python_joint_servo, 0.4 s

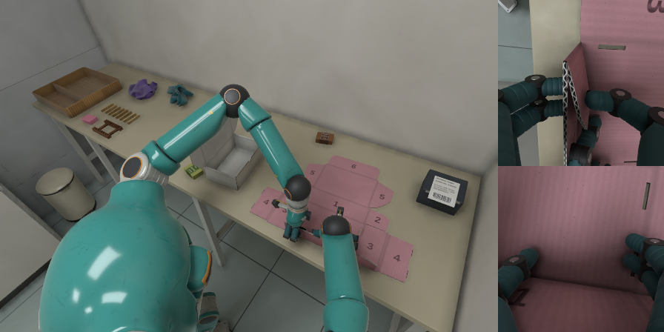R joints 102 38 -83 84 -99 55 -75, 578 41 21, 27 33 -90, 83 -55 5, 91, tips 0 -55 145, 12 53 147, -12 53 146. L joints 129 47 -118 105 -74 56 118, 472 100 35, 4 4 -100, 70 71 6, 11, tips 0 12 125, 12 -16 128, -12 -16 128. Torso joints 437. Base. Camera 275 -357 855, 10 70 -71, 97 -23 -10
right.servo_j([1.777, 0.656, -1.456, 1.472, -1.730, 0.955, -1.313])
right.gripper.move(0.091)
right.move_thumb(0.000, -0.055, 0.145)
right.move_index(0.012, 0.053, 0.147)
right.move_middle(-0.012, 0.053, 0.146)
left.servo_j([2.251, 0.824, -2.055, 1.827, -1.289, 0.974, 2.054])
left.gripper.move(0.011)
left.move_thumb(0.000, 0.012, 0.125)
left.move_index(0.012, -0.016, 0.128)
left.move_middle(-0.012, -0.016, 0.128)
torso.move(0.437)
base.move(0.000, 0.000, 0.000)

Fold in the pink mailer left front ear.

right.servo_j([1.762, 0.648, -1.466, 1.463, -1.740, 0.944, -1.320])
right.gripper.move(0.089)
right.move_thumb(0.000, -0.054, 0.146)
right.move_middle(-0.012, 0.051, 0.147)
left.servo_j([2.256, 0.819, -2.048, 1.828, -1.284, 0.979, 2.061])
left.gripper.move(0.000)
left.move_thumb(0.000, 0.004, 0.124)
left.move_index(0.012, -0.005, 0.126)
left.move_middle(-0.012, -0.005, 0.125)
